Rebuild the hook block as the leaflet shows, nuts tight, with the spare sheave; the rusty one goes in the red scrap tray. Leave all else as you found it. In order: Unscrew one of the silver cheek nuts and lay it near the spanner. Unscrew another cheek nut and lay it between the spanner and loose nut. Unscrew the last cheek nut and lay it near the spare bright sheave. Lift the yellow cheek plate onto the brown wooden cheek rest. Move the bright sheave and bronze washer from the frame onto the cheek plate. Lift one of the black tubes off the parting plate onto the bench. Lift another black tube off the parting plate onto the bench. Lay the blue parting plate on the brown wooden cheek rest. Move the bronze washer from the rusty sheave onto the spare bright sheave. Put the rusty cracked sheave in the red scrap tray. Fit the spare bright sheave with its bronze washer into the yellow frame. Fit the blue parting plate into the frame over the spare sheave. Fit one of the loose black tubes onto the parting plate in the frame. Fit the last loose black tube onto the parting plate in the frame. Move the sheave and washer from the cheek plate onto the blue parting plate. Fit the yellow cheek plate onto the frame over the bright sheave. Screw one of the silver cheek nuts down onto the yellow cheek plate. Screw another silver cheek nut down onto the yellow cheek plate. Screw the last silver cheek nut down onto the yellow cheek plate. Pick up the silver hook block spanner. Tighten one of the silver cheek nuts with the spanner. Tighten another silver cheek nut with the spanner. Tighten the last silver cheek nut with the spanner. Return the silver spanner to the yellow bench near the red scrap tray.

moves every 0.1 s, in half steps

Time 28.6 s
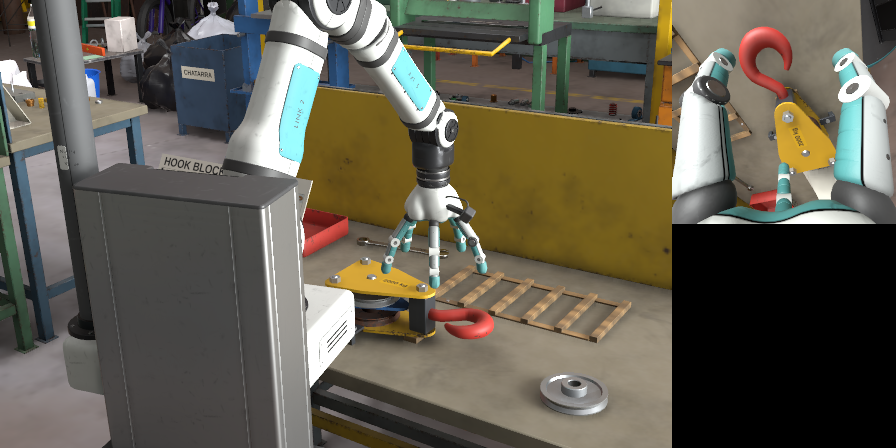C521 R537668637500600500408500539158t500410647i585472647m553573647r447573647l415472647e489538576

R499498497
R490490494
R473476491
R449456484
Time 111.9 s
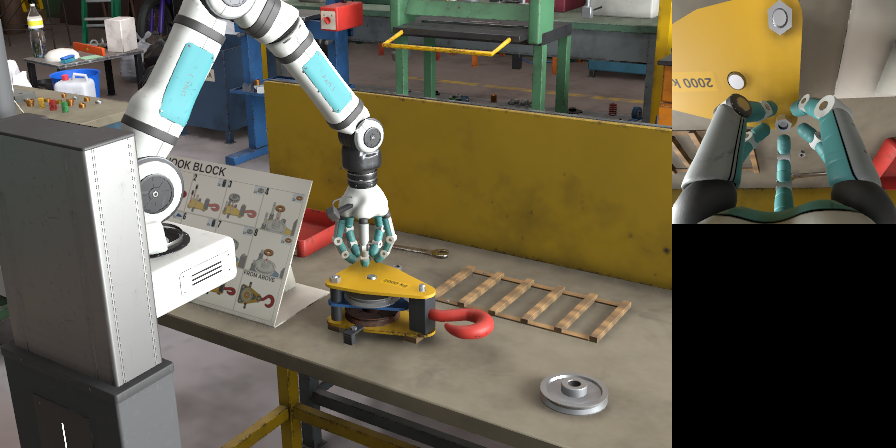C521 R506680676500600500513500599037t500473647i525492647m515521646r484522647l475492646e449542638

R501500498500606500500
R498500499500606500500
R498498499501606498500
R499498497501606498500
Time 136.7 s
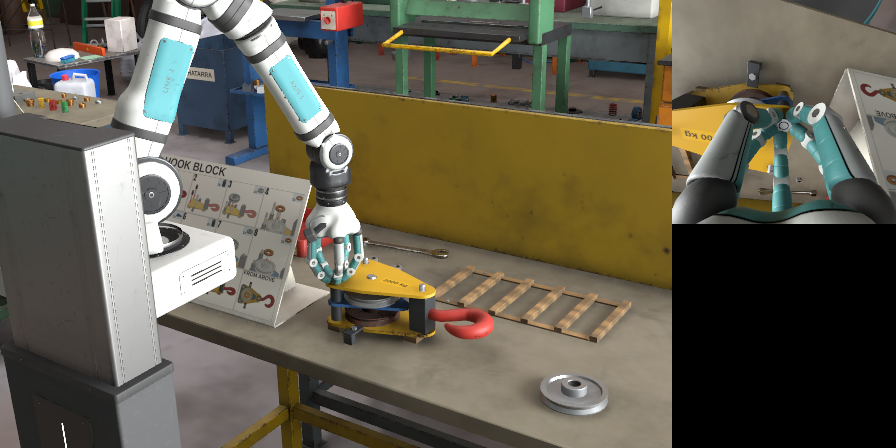C521 R491681655500600500470500595014t500484645i516496646m508513645r488508645l486495645e439535628

R499500497501394498500t501511494m496484491r505486491
R501498498500396500500
R501498498500396500500
R501500498500394500500
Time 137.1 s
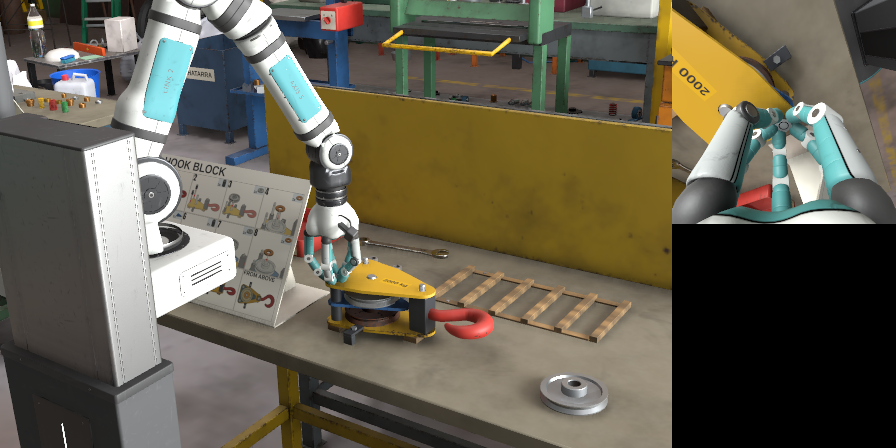C521 R491681655500600500411500546015t500484645i516496646m508513645r487507644l486495645e439535628

R501498498500394500500
R501498498500394500500
R501500498501422498500t501511494m497484491r506488492l513509492
R501500498501464498500
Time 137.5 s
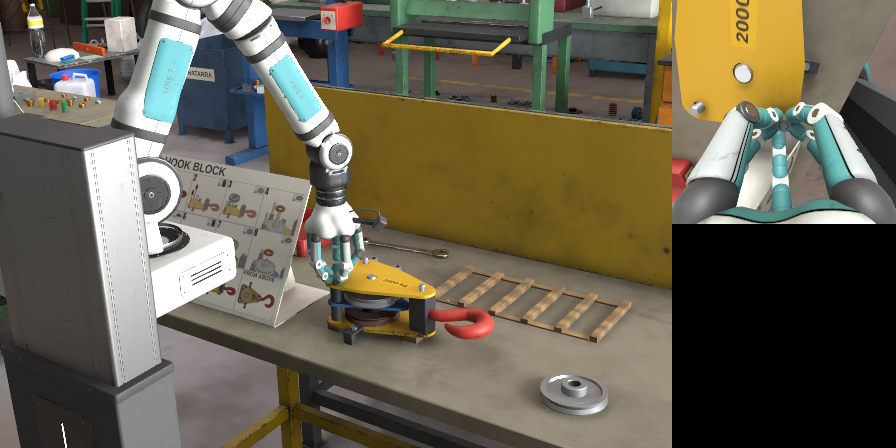C521 R491681655500600500403500477015t500484645i516496646m508513645r486507644l486495645e439535628

hold
hold
R501496498t501508496i486501493m496490495r504492495l509506495
R501494498500506500500t500502499i496500498m499496499r501497499l503502499
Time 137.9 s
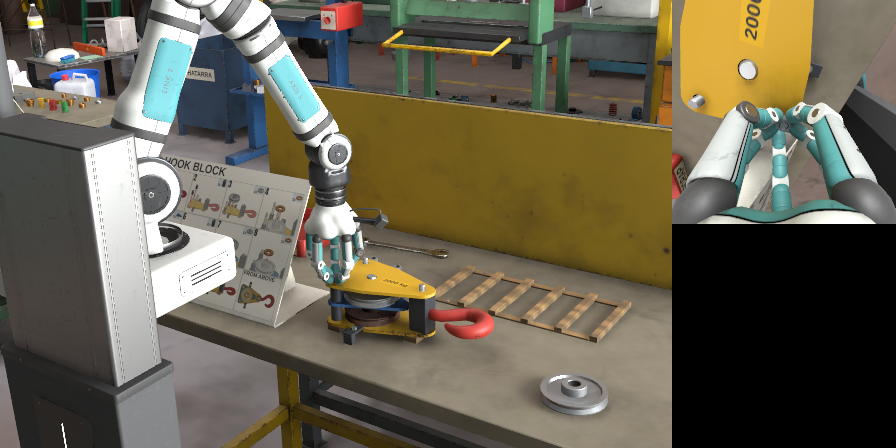C521 R491681655500600500404500473015t500484646i516496646m508513645r486507644l485495646e438535628

R501494498500512500500t500499500i501500500m501500500r500501500l500500499
R501494498500522500500m501500500l500500499
R501494498500554500500t500499499m501500499r500500499l499500499
R499496497502588501500i500500499m500500499r499500499
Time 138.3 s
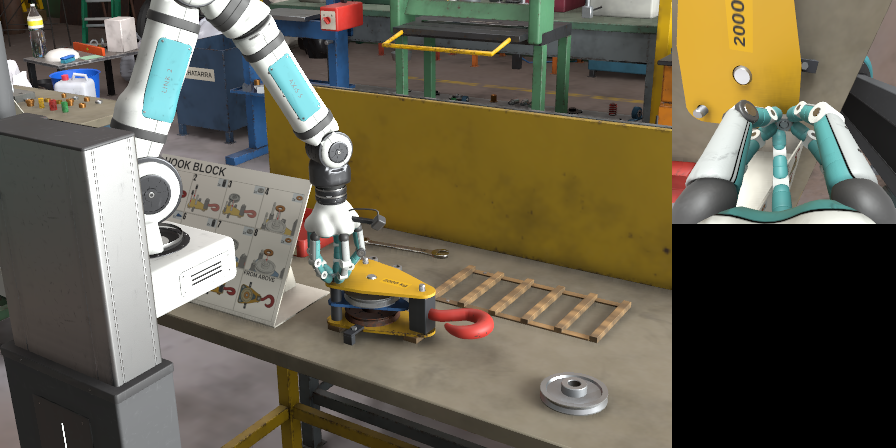C521 R491680655500600500400500494019t500482646i517496646m509514646r485510645l484495646e438535627

R499498497502602501500t500497500i503499500m501502499r498501499l497499500
R499500497500606500500t500493501i507497500m505506500r497507500l492497500
R498500499499606502500t500493501i507497501m505506501r499509501l492497501
R498500499499606502500t500494501r500509502
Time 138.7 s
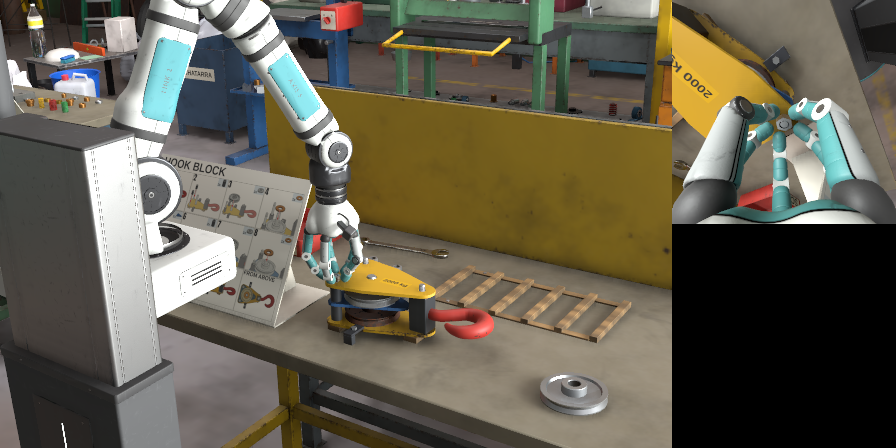C521 R491680655500600500425500566029t500477646i522494646m513518646r483514645l478493646e438535627

R500500500500606500500i503498501m503503501r501506502l497499501
R500500500500604500500r501504501
R499498497500604500500
R499498497500606500500
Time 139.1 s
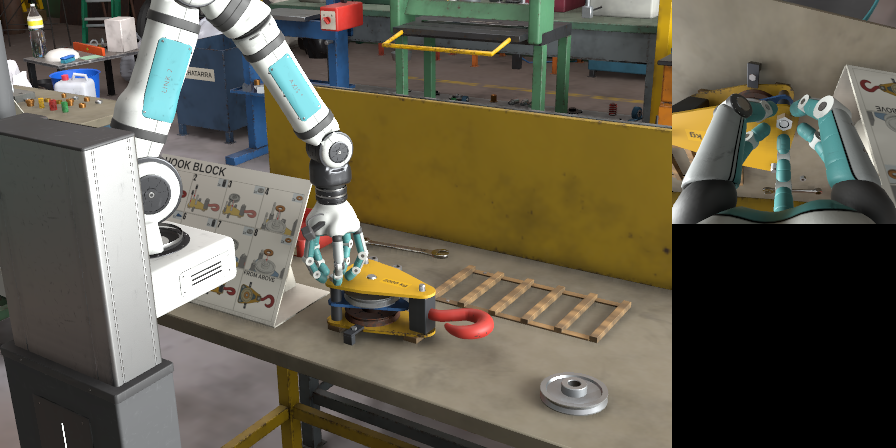C521 R491680655500600500493500600036t500474647i525492647m515521647r485521646l475492646e438535627

R499500497500606500500
R500500500500606500500
R500498500500606500500
R498498499502606501500
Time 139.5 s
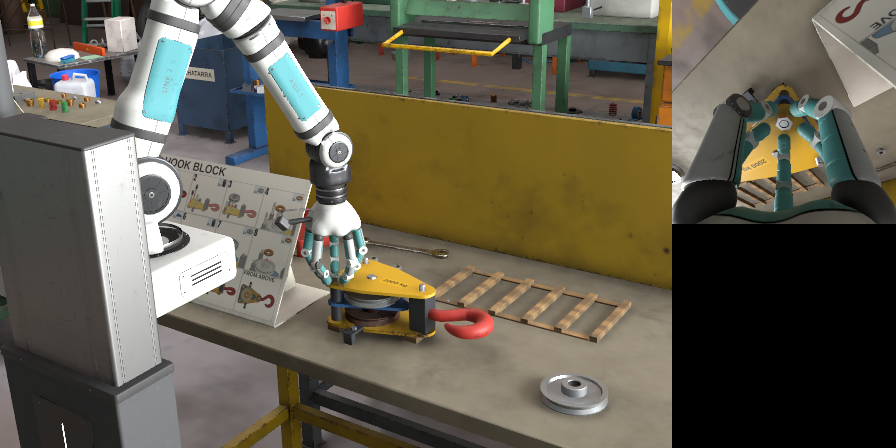C521 R491680655500600500566500575037t500474647i525492647m516521647r485521646l475492646e438535628

R499500497502604501500
R499500497500604500500
R501498498500606500500
R500498500500606500500
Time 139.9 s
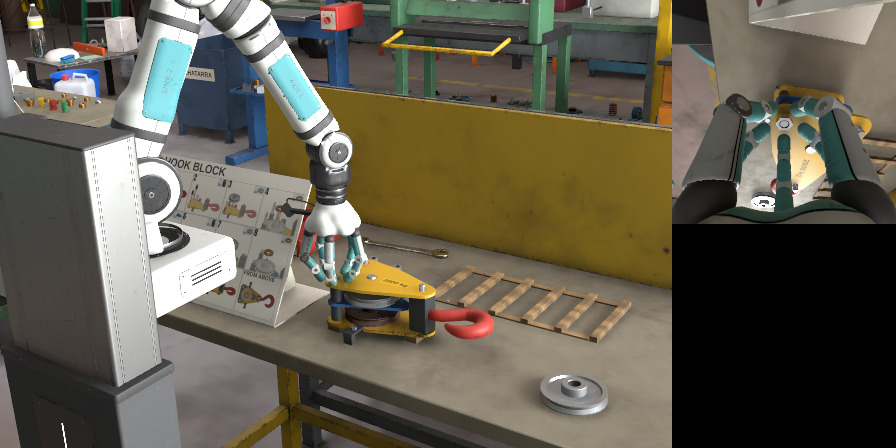C521 R491680655500600500600500507037t500474647i525492647m516521647r485521646l475492646e438535627

R498500499500606500500
R499500497500606500500
R499498497500606500500
R501498498500604500500
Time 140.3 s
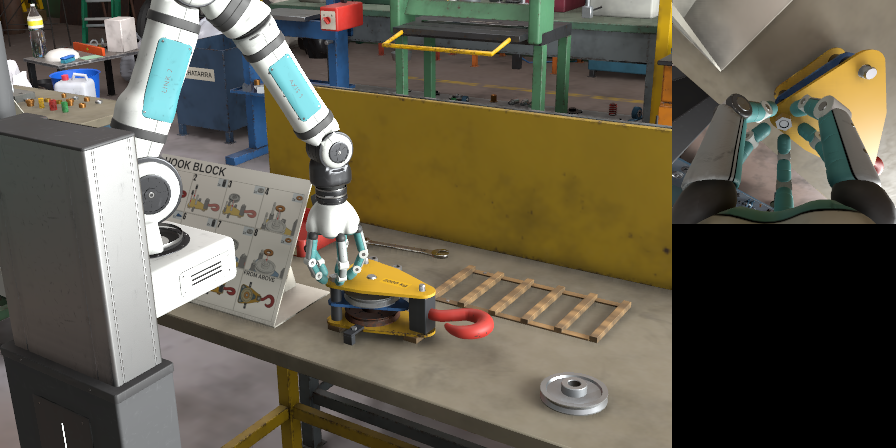C521 R491680655500600500575500434037t500474647i525492647m516521647r485521646l475492646e438535628

R500500500500604500500
R498500499500606500500
R498498499500606500500
R499498497501606498500
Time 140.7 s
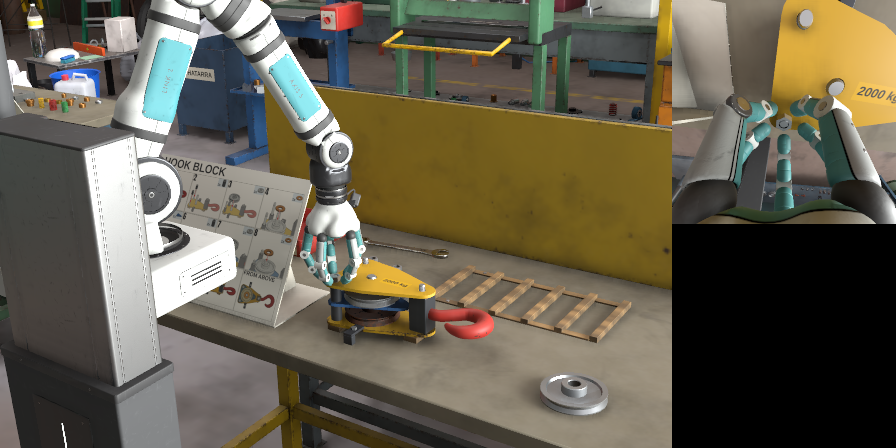C521 R491680655500600500506500400037t500474647i525492647m516521647r485521646l475492646e438535628

R501498498501606498500
R498500499500604500500
R498500499500604500500
R501500498500578500500
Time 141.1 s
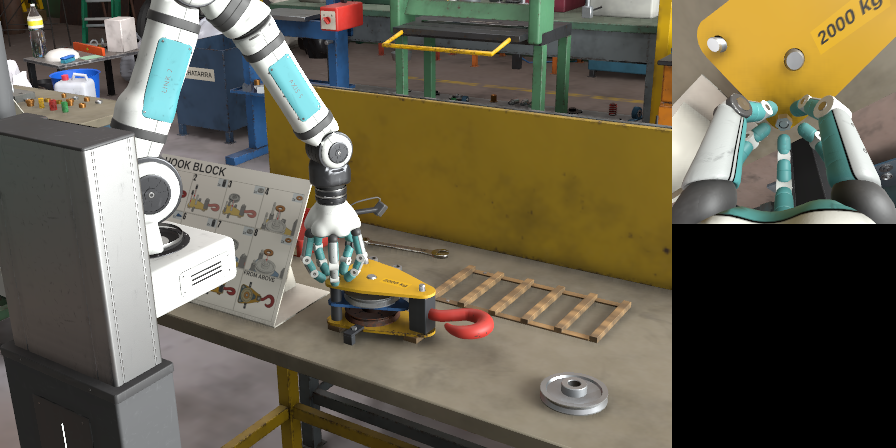C521 R491680655500600500434500425037t500474647i525492647m516521647r485521646l475492646e438535628

R501498498500536500500
hold
R498498499500500500500
Ri499500500
R498500499t500504500i496502500m498497500r502497500l503501500
